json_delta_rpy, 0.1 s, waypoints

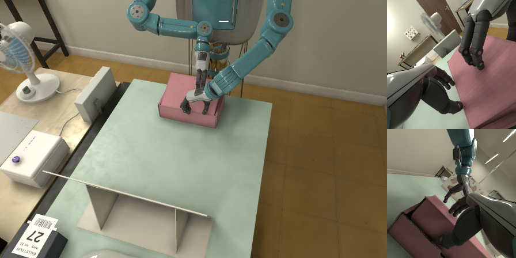R 439 40 110, 33 4 -94, 94 12 33, 62, tips 16 5 124, 21 81 125, 4 83 125. L 560 52 92, -5 -3 -100, -13 99 -2, 44, tips 14 -18 124, 21 -77 125, 4 -77 125. Base. Camera 1235 275 850, -60 -21 -78, -30 95 -3

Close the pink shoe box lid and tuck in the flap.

{"right": {"position": {"x": 1.0, "y": -0.2, "z": -5.3}, "rotation": {"roll": 0.3, "pitch": -2.5, "yaw": -0.1}, "grip": 0.48, "thumb": {"thumb_x": -0.4, "thumb_y": 4.1, "thumb_z": 0.2}, "index": {"index_x": 0.0, "index_y": -0.1, "index_z": 0.0}, "middle": {"middle_x": 0.0, "middle_y": -0.2, "middle_z": 0.0}}, "left": {"position": {"x": -3.6, "y": 1.1, "z": -9.4}, "rotation": {"roll": -0.5, "pitch": 0.6, "yaw": 0.2}, "grip": 0.47, "thumb": {"thumb_x": 8.4, "thumb_y": 1.0, "thumb_z": 0.7}, "index": {"index_x": 0.0, "index_y": -0.2, "index_z": 0.0}, "middle": {"middle_x": 0.0, "middle_y": -0.1, "middle_z": 0.0}}, "base": {"forward": 0.4, "left": 0.0, "turn_left": 0.0}}
